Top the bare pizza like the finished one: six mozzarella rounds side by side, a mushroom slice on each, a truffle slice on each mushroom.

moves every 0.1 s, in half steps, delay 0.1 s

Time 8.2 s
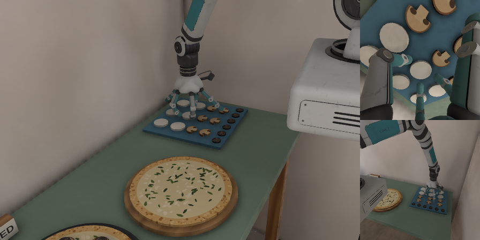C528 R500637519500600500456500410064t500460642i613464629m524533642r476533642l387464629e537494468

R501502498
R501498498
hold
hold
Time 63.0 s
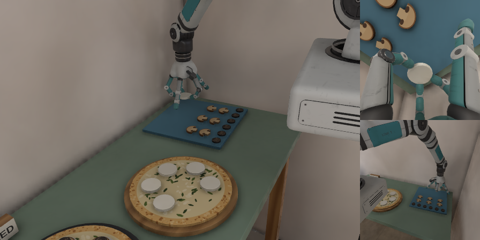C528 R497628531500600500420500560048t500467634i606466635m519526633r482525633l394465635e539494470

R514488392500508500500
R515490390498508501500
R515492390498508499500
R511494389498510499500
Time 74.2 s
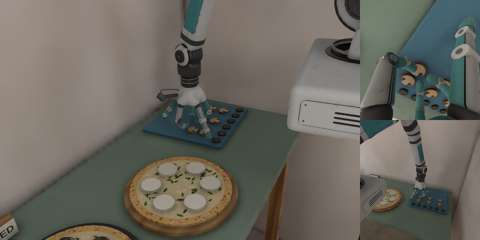C528 R501636492500600500568500574030t500477633i608465634m514518633r487518632l394466635e533483458

Ri504499496m499499500r500499500l495498496
Rt500502500i505499496m499498500r501498500l497499497
Rt500501500i504499496m500499500r501500500
Ri503499497r501500500l501500501
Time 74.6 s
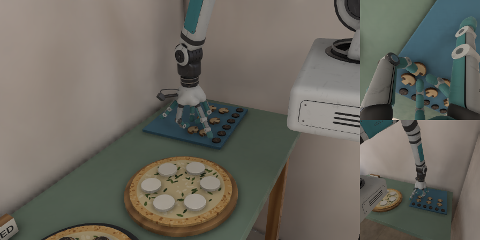C528 R501636492500600500568500574025t500479633i609465633m512516633r488516633l388464630e533482458

R502500501t500502500i503499497m499499500r501499500l499500499
Rt500501500i503499497l501500501
Ri504499496m499500500r500499500l500500499
Rt500501500m499499500
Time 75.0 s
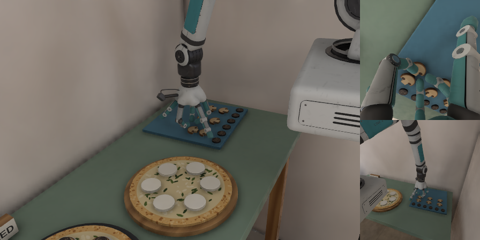C528 R501636493500600500568500574023t500480633i609465633m511516633r489516632l389464631e533483458

Rt500501500
R501498498l496499496
Rl496499496
R501496498
Rr501500500
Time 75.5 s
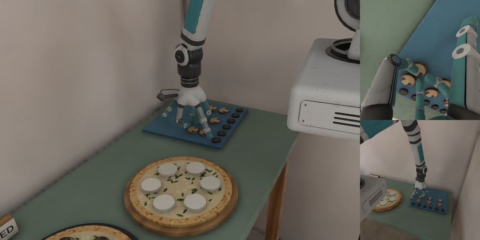C528 R501636492500600500568500574021t500481632i609465633m511515633r489515632l391465632e533483458

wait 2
Rt500497500m502502500r498502500
R502494499500498500500t500494500m504505500r496505500
R502490499500496500500t500491500m506508500r494507500
R501488498500496500500t500490500m507509500r494509500
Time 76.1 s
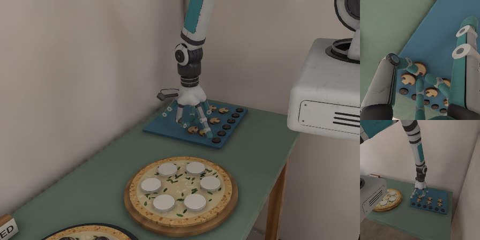C528 R501636492500600500567500574026t500478633i609465633m512517632r488517632l391465632e533482458

R503488497500496500500
R505490496t500496500r497504500
R505496496500498500500
R505498496501496502500
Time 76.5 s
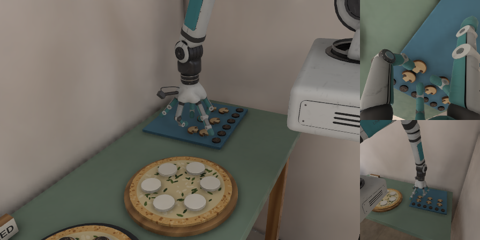C528 R502633492500600500565500576046t500469632i609465633m519525632r482525632l391465632e534480457

R504500499
R502500499500500500500
hold
hold
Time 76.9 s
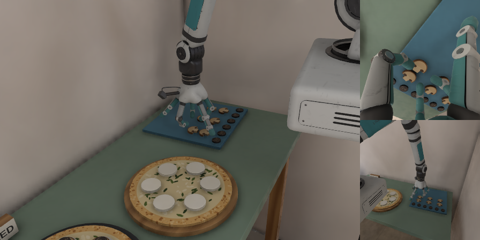C528 R502634492500600500564500577048t500468633i609465633m519526633r481526632l391465632e534480457

R502498499
hold
R502500499
R502516499
R502532499
R502534499
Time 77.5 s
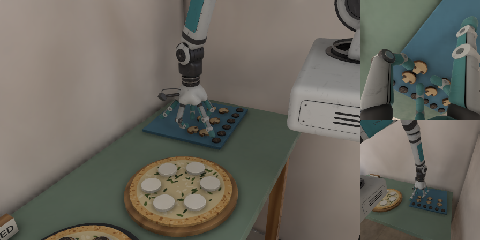C528 R502636492500600500564500577048t500468633i609465633m519526633r481526632l391465632e533481458

R502526499
R502520499
R502514499
R502508499
